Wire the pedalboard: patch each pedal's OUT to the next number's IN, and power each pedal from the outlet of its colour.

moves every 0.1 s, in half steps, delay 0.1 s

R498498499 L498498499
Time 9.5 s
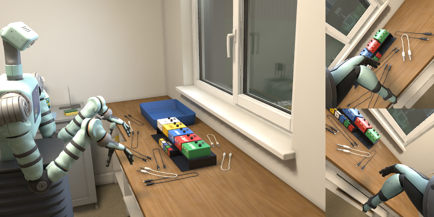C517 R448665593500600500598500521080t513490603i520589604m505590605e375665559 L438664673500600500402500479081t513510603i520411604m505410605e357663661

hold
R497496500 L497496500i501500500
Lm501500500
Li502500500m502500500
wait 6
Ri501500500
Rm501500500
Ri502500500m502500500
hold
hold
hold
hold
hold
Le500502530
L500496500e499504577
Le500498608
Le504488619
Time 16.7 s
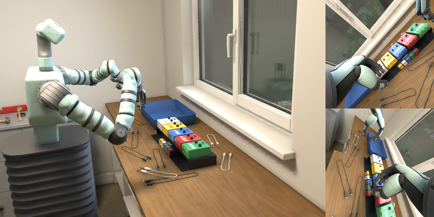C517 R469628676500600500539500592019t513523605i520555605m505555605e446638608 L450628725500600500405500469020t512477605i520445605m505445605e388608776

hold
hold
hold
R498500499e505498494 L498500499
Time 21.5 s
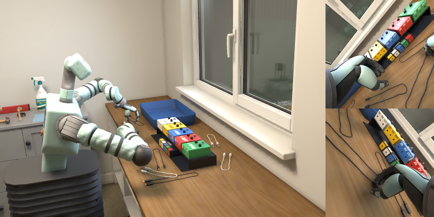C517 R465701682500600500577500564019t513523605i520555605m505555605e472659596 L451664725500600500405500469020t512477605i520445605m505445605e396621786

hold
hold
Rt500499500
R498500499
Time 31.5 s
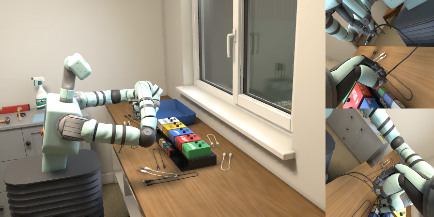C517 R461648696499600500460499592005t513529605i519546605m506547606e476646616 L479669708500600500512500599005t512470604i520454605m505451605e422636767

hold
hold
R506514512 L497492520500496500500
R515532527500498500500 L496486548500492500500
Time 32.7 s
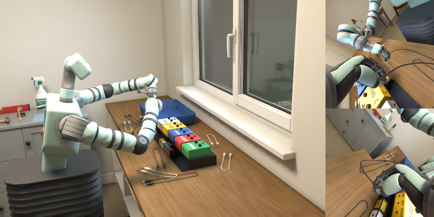C517 R471680716500600500456500590005t513529605i519546605m506547606e466661630 L477660747500600500489500599005t512470604i520454605m505451605e407629780

R516574522e492506514 L496482565503488500500
R523558520 L497486543500492500500
R527536514 L499490522500496500500
R527518508
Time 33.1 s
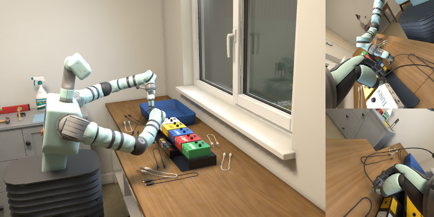C517 R475695721500600500456500590005t513529605i519546605m506547606e463663633 L476657760500600500481500598005t512470604i520454605m505451605e404627782

R516504502 L498496496
hold
hold
hold
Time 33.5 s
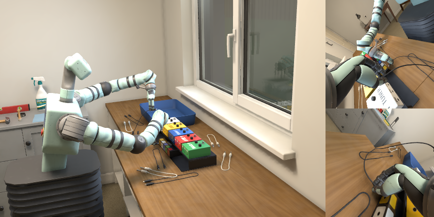C517 R478697722500600500456500590005t513529605i519546605m506547606e463662636 L476657760500600500481500598005t512470604i520454605m505451605e403626782

hold
hold
L498496496
L499496494
hold
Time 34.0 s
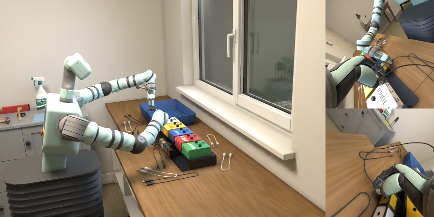C517 R478697722501600500456500590005t513529605i519546605m506547606e463662636 L476657760500600500481500598005t512470604i520454605m505451605e403626782

L498496496
hold
hold
R503496500501502498500
R507496500501504498500
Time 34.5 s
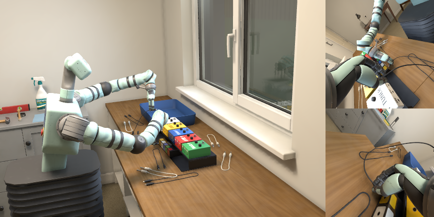C517 R478697722501600500457500590005t513529605i519546605m506547606e463662636 L477657760500600500481500598005t512470604i520454605m505451605e404626782

R509496502501504498500
R509496502
R508496499
R508496499
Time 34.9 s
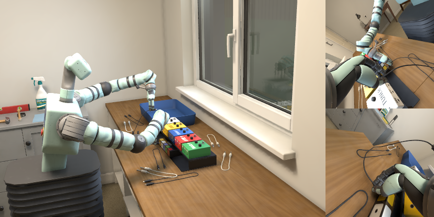C517 R480697723501600501459500591005t514529605i519547605m506547606e463661636 L476657760500600500481500598005t512470604i520454605m505451605e404626782

hold
R504498498
R504498498
hold
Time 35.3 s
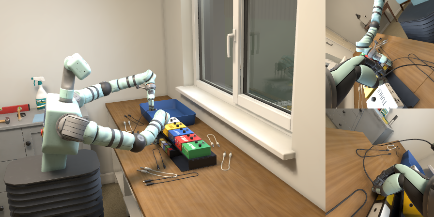C517 R481697723501600501458500591005t514530605i520547605m506548606e462661637 L476657760500600500481500598005t512470604i520454605m505451605e404627782

hold
hold
R518498496
R531500496t501522491i498489496m498489494
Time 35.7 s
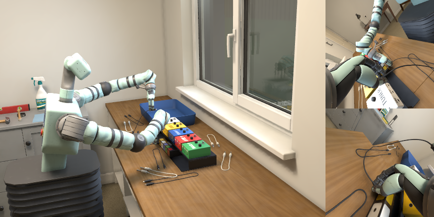C517 R481697724501600501458500591005t515530605i520547605m506548606e462661637 L476657760500600500481500598005t512470604i520454605m505451605e404627782

R524500498
hold
R515498497
hold
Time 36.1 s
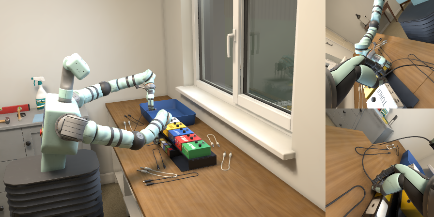C517 R483697724501600501458500591004t517532604i522550606m504549606e462659639 L476656760500600500481500598005t512470604i520454605m505451605e404627782

hold
R501498496t498515494i497489496m501490495
R491496495t499505499i499496499m500497499
R492496497t501499500i500501500m500501500
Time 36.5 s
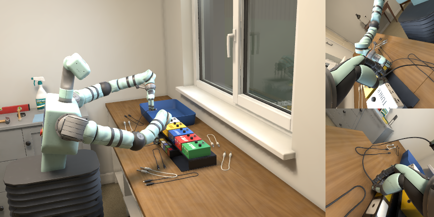C517 R483697723501600501458500591005t516532604i522549606m504550606e462659638 L476657760500600500481500598005t512470604i520454605m505451605e404627782

R494496495t501499500i500502500
Rt501499499i500503500m499502500
Rt500498500i500503500m499502500
Rt500495499i500506499m500505499
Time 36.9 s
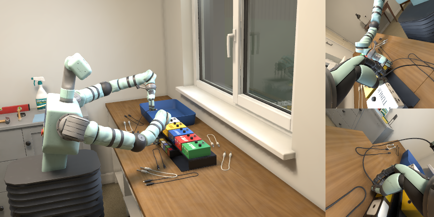C517 R483697723502600501459500591009t517530605i522552606m504552607e463660637 L477657760500600500481500598005t512470604i520454605m505451605e404626782

Rt498494500i499504499m501504499
Rt497495500i499502499m502502499
Ri499500500
R495484496t497499500i499499500
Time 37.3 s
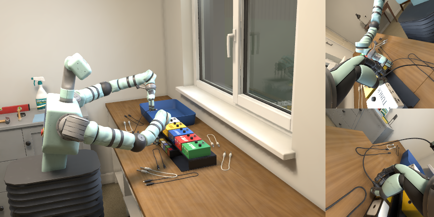C517 R483697723502600501459500591018t515524604i521556605m505555606e463660637 L477657760500600500481500598005t512470604i520454605m505451605e404626782

R494462495
R490440493 L497502488
R485422491 L495512471500496500500
R482412484 L493522450500494500500
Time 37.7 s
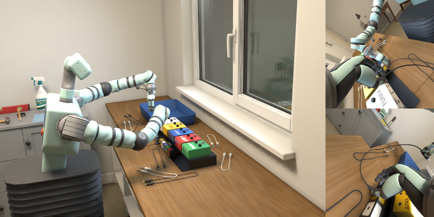C517 R481685722502600501459500591018t513524604i520555605m505555606e465657636 L476658757500600500480500598005t512470604i520454605m505451605e403628782

R488406473 L491530433500492500500
R509422456499502502500 L491538423499490502500
R537454435499506502500 L492542418499490502500
R558478421500508503500 L505550425500492500500
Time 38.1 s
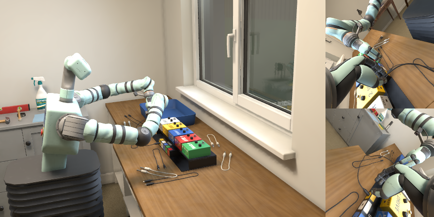C517 R483670713502600500461500592018t513524604i520555605m505555606e471651628 L475667742499600500473499596005t512470604i520454605m505451605e402633783

R565490419500508503500 L518562441
R567494420499506502500 L529562459498498499500
R567496420500506500500 L534552478
R564494423500508500500 L535534494
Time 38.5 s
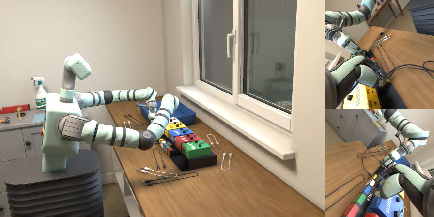C517 R496669698500600501465500594018t513524604i520555605m505555606e474650618 L480679733499600500471500596005t512470604i520454605m505451605e406639779

R562496426499508502500 L530520503500500500500
R552496436499506502500 L520508503
R538496451498504499500 L509500502
R523496470
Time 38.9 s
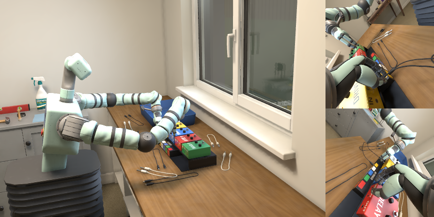C517 R509669683499600501470499595018t513524604i520555605m505555606e476649609 L486684733499600499471500596005t512470604i520454605m505451605e412643775

R507496488
hold
hold
hold
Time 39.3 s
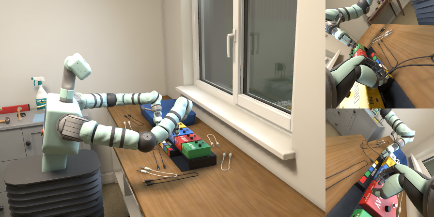C517 R511669681500600500470500596018t513524604i520555605m505555606e476648607 L486684733499600500471500596005t512470604i520454605m505451605e412643775

hold
hold
L497496500
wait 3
L503496500501498498500
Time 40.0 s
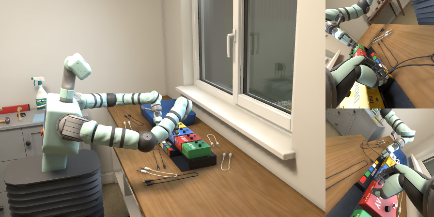C517 R511669681500600500470500596018t513524604i520555605m505555606e476648607 L486684734499600500471500596005t512470604i520454605m505451605e412643775

L507496500
L507496500
L507496500
L509496502
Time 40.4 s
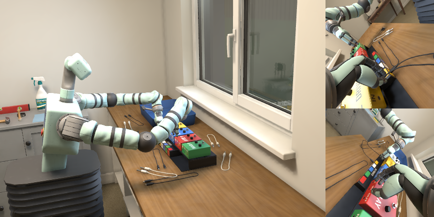C517 R511669681500600500470500596018t513524604i520555605m505555606e476648607 L488684734499600500470500595005t513470604i520453605m505451605e413643774

L509496502
hold
hold
hold
L514498511t501480492m500510495
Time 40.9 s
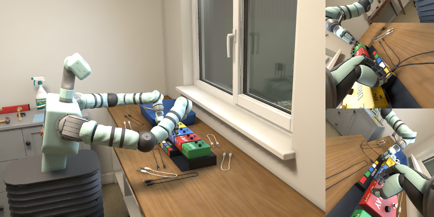C517 R511668681500600500470500596018t513524604i520555605m505555606e476648607 L489683734499600500470500595005t514469604i520453605m505451605e414643773

L525500517
L519500512
hold
hold
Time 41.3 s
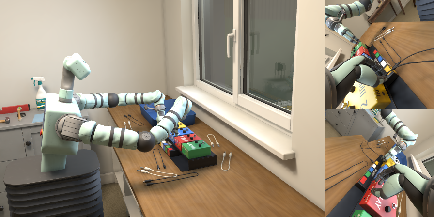C517 R510668681501600500470500596018t513524604i520555605m505555606e476648607 L491683736499600500471500596004t516467604i522451606m506449606e416643771

hold
L499498502t499487495i496510497m499509497
L491498495t500496499i499504499m499503499
L492498497t501501500i500499500m500499500
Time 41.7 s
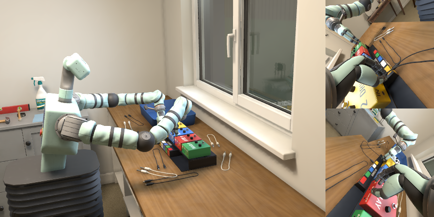C517 R511668681500600500470500596018t513524604i520555605m505555606e476648608 L491683735499600500471500596004t515466604i522450606m506449606e416643771

L494496498t501501500i501498500
Lt501501500i500497500m500498500
Lt500502500i500497500m500498500
Lt500505500i500494500m500495500
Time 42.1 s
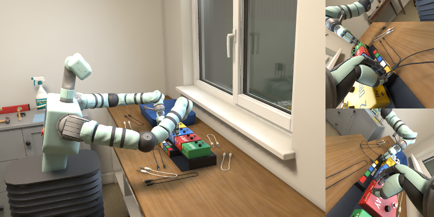C517 R511669681500600500470500596018t513524604i520555605m505555606e476648607 L490684735500600500470500595008t516469604i522449606m506447606e415643773

Lt498506500i499496499m500497499
Li498498499m499500499
Lt498504500i498501499
R498492499t500499500i500501500 L497484498t498503500i499500500m499501500
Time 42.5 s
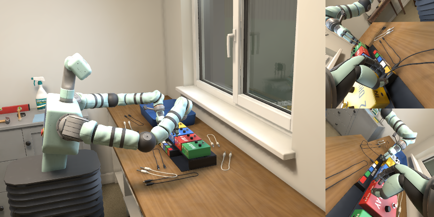C517 R511669681500600500470500596018t513524604i520555605m505555606e476648607 L490683735500600500470500595017t514474604i521444605m506444605e415643773

R498484499 L492462497
R497484498 L480442490500496500500
L460432477500490500500
L453442459500476500500
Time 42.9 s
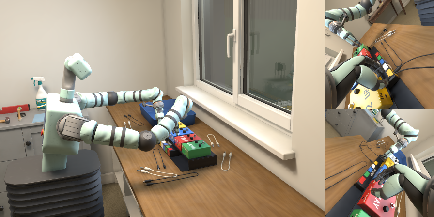C517 R511667681500600500470500596019t513523604i520556605m505555606e476647607 L488677734500600500469500595019t513476604i520444605m505445605e413639775

L462468438500456500500e473472522
L470486424500442500500
L471492420500438500500
L471492417497438500500
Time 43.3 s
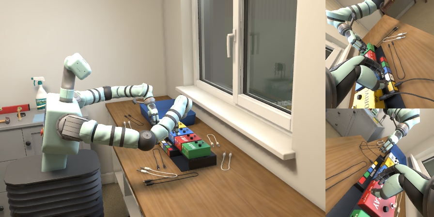C517 R511666681500600500470500596020t513523604i520556605m505555606e476646607 L480669722500600501442499581020t513477604i520444605m505445605e407632780

L472492418497438500500
R498496499 L471492420498438499500
R498496499502500501500 L471492420498436499500
L473492421497436500500
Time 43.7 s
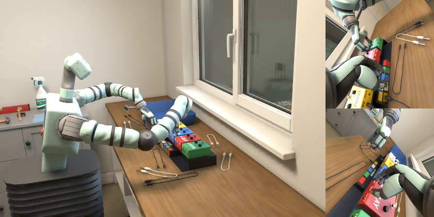C517 R511667681500600500470500596020t513523604i520556605m505555606e476646607 L473668703500600501409500541020t513477604i520444605m505445605e415624774

L476490423498438499500
L477490434500448500500
L481494450500460500500
L488496470498474499500
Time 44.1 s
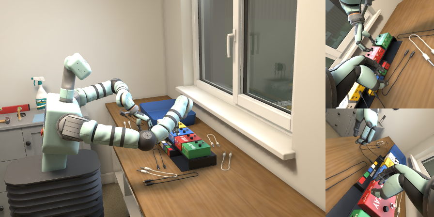C517 R511667681499600501470499596020t513523604i520556605m505555606e476647607 L469667687500600501400500500020t513477604i520444605m505445605e429615758

L494496488
hold
hold
hold
